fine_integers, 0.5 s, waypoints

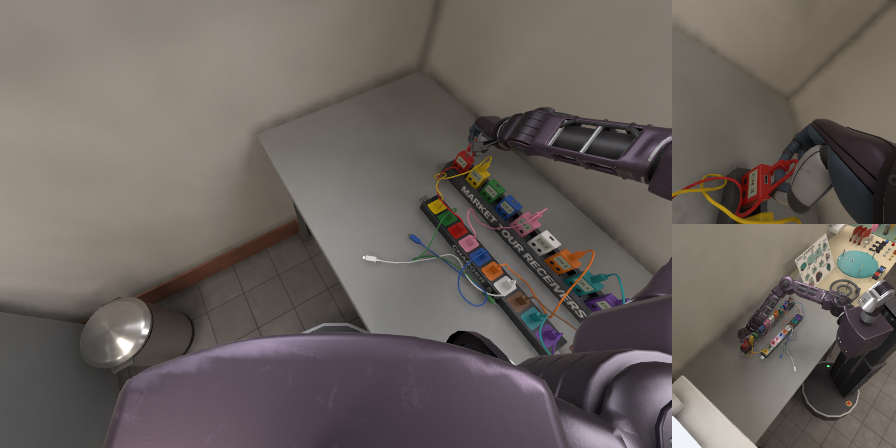R 591 -341 925, 15 -3 -99, 99 1 15, 1, tips 14 26 91, 16 42 92, 5 38 53, -8 36 47, -18 35 43. Base. Head 0 63. Camera 114 -3 1433, 45 0 -89, 0 -100 0
59082,-34056,92499,21233,21438,1276,126,1440,2589,9133,1617,4162,9244,526,3788,5273,-839,3614,4739,-1839,3487,4294,0,0,0,-5,10989

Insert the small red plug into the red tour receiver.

58947,-35045,92827,26836,13934,721,0,1668,4460,8021,2028,2443,7737,523,3810,5333,-867,3516,4847,-1789,3512,4353,11,0,2,15,10978
